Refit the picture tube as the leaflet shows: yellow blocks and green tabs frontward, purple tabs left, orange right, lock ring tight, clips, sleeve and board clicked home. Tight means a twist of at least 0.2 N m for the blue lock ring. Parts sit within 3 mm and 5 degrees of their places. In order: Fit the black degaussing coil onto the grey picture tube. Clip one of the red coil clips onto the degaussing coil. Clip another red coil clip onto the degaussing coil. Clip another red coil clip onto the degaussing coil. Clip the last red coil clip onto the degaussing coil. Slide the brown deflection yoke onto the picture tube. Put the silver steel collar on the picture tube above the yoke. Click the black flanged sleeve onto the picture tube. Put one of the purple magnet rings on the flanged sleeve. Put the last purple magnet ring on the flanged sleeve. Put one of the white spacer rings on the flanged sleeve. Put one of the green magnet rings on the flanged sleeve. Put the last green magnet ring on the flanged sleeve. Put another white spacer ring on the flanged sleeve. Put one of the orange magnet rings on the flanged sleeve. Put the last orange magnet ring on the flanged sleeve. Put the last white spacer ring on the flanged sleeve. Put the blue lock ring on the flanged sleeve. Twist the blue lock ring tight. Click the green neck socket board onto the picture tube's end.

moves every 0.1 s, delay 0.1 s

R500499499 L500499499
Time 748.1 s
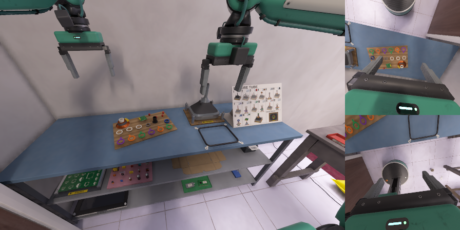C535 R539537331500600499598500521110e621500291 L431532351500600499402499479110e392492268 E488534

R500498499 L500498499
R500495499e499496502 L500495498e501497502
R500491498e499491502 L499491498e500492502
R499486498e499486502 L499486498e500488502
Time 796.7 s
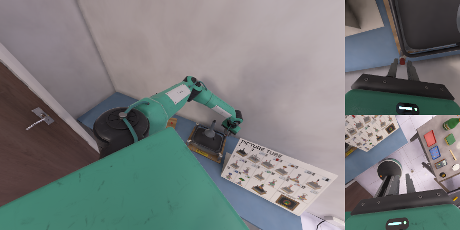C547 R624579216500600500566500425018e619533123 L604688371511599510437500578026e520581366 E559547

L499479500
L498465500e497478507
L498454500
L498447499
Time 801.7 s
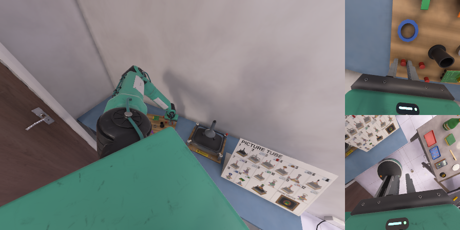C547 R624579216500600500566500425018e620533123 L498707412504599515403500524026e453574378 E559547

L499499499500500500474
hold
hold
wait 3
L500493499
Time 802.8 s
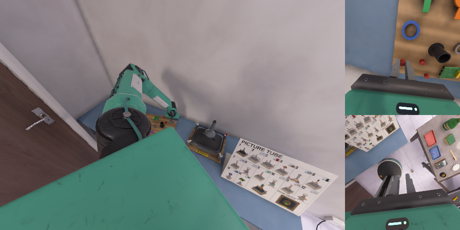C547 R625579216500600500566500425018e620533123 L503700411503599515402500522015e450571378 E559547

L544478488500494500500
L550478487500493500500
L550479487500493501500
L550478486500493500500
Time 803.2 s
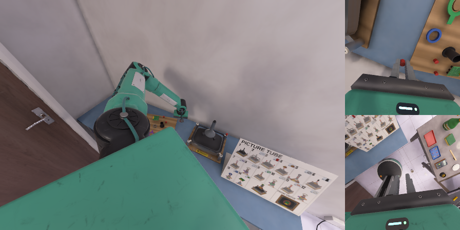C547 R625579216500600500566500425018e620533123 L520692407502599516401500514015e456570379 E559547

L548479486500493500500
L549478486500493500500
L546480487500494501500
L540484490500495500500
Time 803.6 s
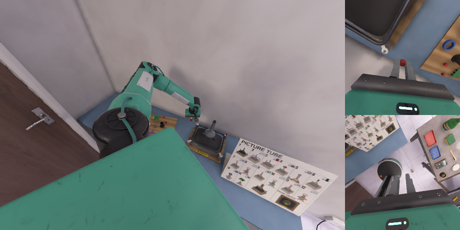C547 R624579216500600500566500425018e620533123 L541683402500599516400499503015e468570381 E559547

L530490492500496500500e527499499
L518498495e521501499
L508505497500499500500
L502506498
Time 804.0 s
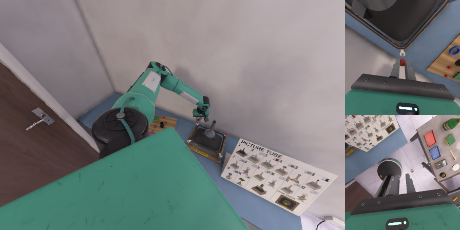C547 R624579216500600500566500425018e619532123 L552681399499599516400499499015e478570381 E559547

hold
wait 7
L499499499
hold
L499501499
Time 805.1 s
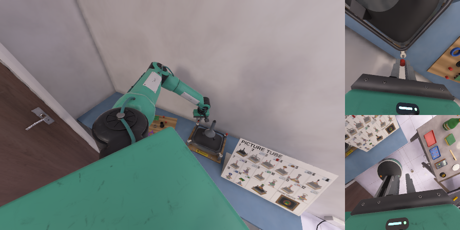C547 R624579216500600500566500425018e619533123 L552682399498599516400499498015e480570380 E559547

L498504498500500499500
L498505498
L499505499
L499505499
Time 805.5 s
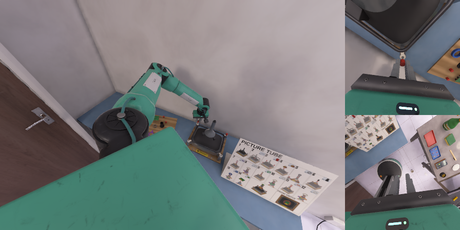C547 R624579216500600500566500425018e619533123 L552684399499599516400500498015e480571380 E559547

L499505499
L499505499
L499504499
hold
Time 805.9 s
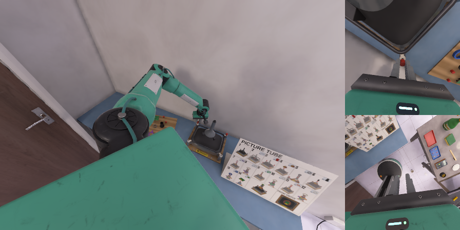C547 R624579216500600500566500425018e619532123 L552686398499599515400499498015e481573380 E559547

hold
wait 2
L500502500
L500505500
L499507499
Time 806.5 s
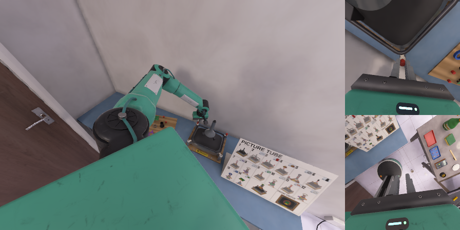C547 R624579216500600500566500425018e619533123 L552688399499599515400499498015e481573380 E559547

L499508499
L499509499
L499511499500500500500
L499511500
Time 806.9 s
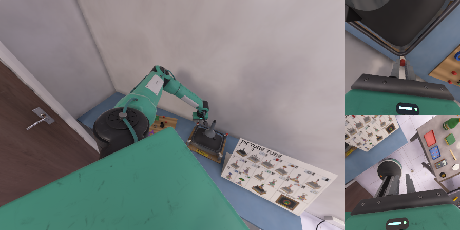C547 R625579216500600500566500425018e620533124 L553689400499599517400500498015e483575381 E559547

hold
hold
hold
L499507499
L499503499
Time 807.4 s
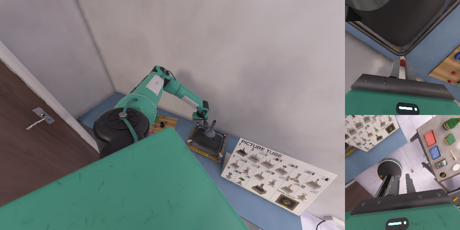C547 R625579216500600500566500425018e620533124 L553689400499599517400500498015e483575381 E559547

L499500499
L499497499
L499496499
hold
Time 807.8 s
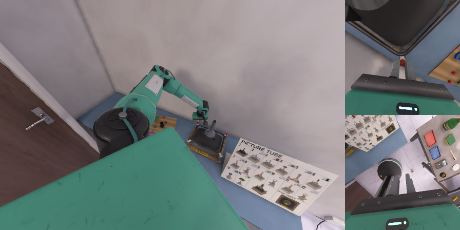C547 R624579216500600500566500425018e619532123 L552689398499599516400499498015e481574380 E559547

hold
L500496499500500500511
hold
hold
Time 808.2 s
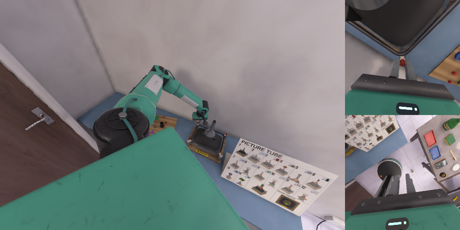C547 R624579216500600500566500425018e619532122 L552688398500599516400500498025e481574379 E559547

L498499499
L498499499
L498493499
L498486500
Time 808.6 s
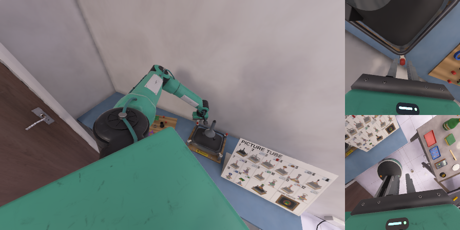C547 R624579216500600500566500425018e619533123 L552688398499599516400500498026e481574380 E559547

L491478502
L482477503499500500500
L467487507498499500500
L455501510497499500500e467495500
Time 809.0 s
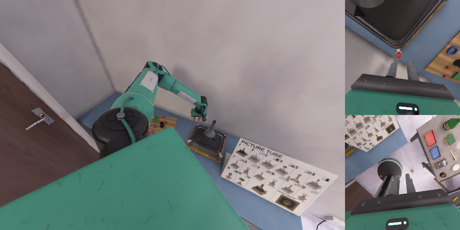C547 R624579216500600500566500425018e619533123 L547680400499599515400500498026e475570381 E559547

L448511512496500500500e469497499
L447514513496500500500
L447514513497500499500
L445514513497500500500
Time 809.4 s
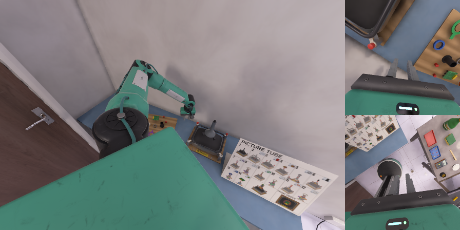C547 R624579216500600500566500425018e620533123 L526684405500600510400500498026e460568380 E559547

L446514512496500500500
L446514512496500500500
L446514513497500500500
L447514512497500500500
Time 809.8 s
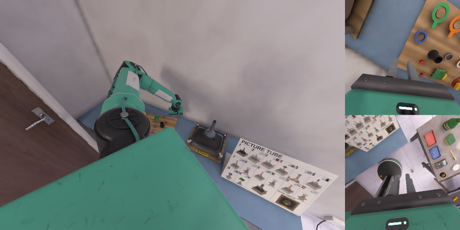C547 R624579216500600500566500425018e620533123 L503690410500600504400500498026e448568378 E559547

L453515511497500500500
L463516508498500500500
L479516504499500500500
L492514501
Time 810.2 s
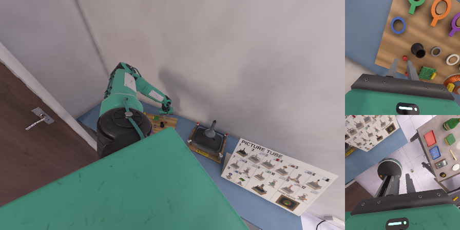C547 R625579216500600500566500425018e620533123 L485697415500600501400500498026e442569376 E559547

L499508500
hold
hold
L499498498
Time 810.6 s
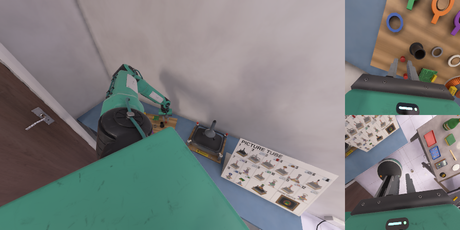C547 R624579216500600500566500425018e620532123 L484701415500600500400500498026e443571376 E559547

L499499498
L499503499
L499508500
L500512500e513506502
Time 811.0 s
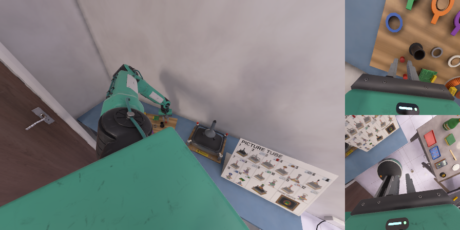C547 R625579216500600500566500425018e620533123 L484702415500600500400500498026e444572376 E559547

L501513499
L500509499
L499505499
hold
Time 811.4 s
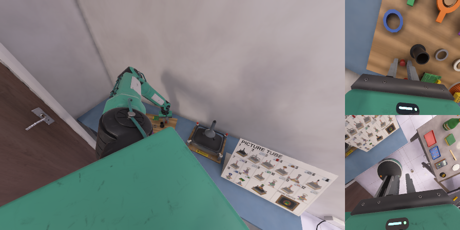C547 R624579216500600500566500425018e620533123 L484707415500600500400500498026e448575377 E559547

hold
hold
L500499499500500500474
hold
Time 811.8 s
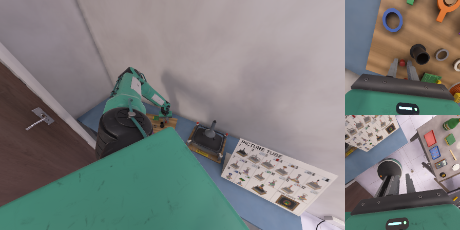C547 R625579216500600500566500425018e620533123 L484707415500600500400500498022e448575377 E559547

hold
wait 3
L500492498
L501485497500499499500
L505480491500494500500
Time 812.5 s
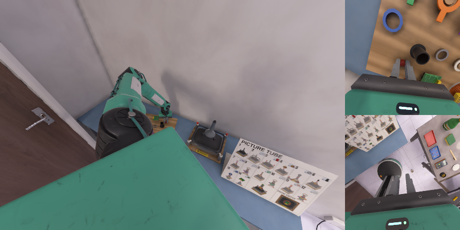C547 R625579216500600500566500425018e620533123 L484707415500600500400500498014e448575377 E559547

L511479483500488500500
L516482477500483500500
L519487474499481500500
L520490473499481500500
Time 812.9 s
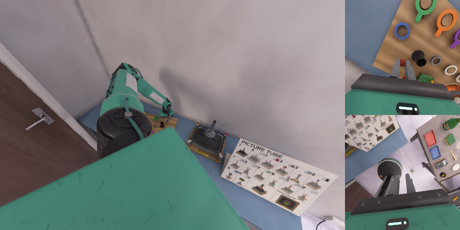C547 R625579216500600500566500425018e620533123 L489699409500600501402500482014e443569376 E559547

L520490473500480500500
L519489473500480500500
L520489473500480500500
L520489473500480500500
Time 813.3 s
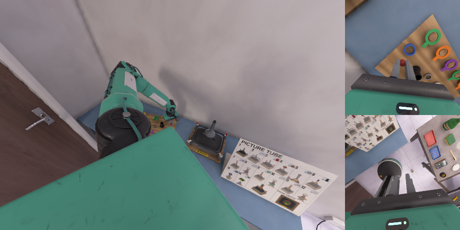C547 R625579216500600500566500425018e620533123 L497695399500600500410500456014e442568376 E559547

L520490473500480500500
L520489473499479500500e509498503
L520489473499479500500
L519489473500480500500
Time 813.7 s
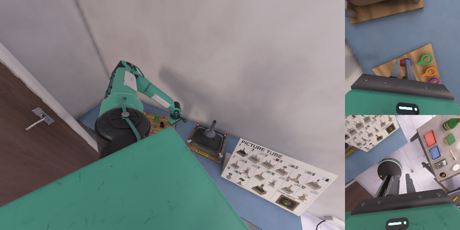C547 R625579216500600500566500425018e620533123 L507690387500600500430500429014e445567377 E559547

L519490473500480500500
L520490473500480500500
L519490473500481500500
L520489473500480500500
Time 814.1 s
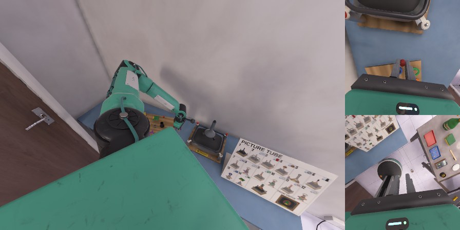C547 R624579216500600500566500425018e620533123 L514687377499600500450500413014e447567378 E559547

L519489473500480500500
L519490473500480500500
L519490474500480500500e518503503
L518492475500482500500e520503503
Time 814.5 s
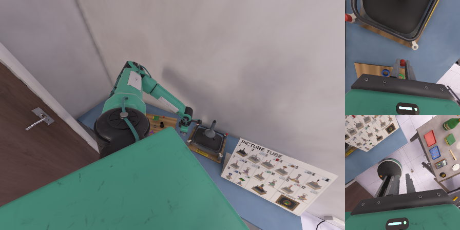C547 R624579216500600500566500425018e620532123 L524682365499600500481500402014e454569379 E559547

L517494478500484500500e520503503
L511501484499489500500
L505507492500494500500
L501506497
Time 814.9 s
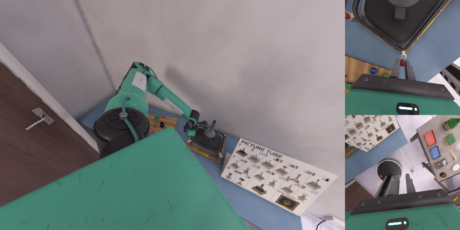C547 R624579216500600500566500425018e620533123 L530681358499600500500500400014e459570380 E559547

L499502499500499500500
hold
hold
L500499499
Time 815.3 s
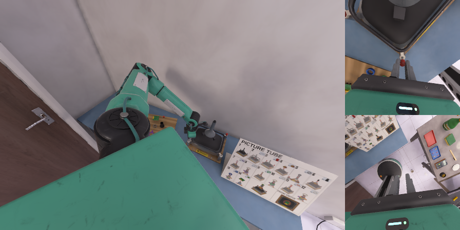C547 R624579216500600500566500425018e620533123 L530683357499600500502500400014e460571380 E559547

hold
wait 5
L499503500501500499500
L499506501
L499507500500500499500
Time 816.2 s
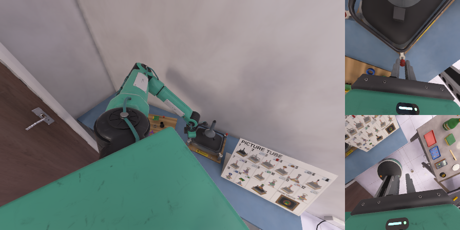C547 R624579216500600500566500425018e620533123 L530683357499600500502500400014e460571380 E559547

L499506499
L499506499
L500505500
L500503500
